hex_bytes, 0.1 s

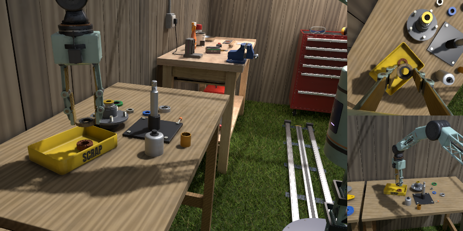R -253 342 868, 2 100 1, 99 -2 12, 58. Base. Camera 460, 1 36 93, 100 -3 0

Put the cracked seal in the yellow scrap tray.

78574087D800800800B99800800800
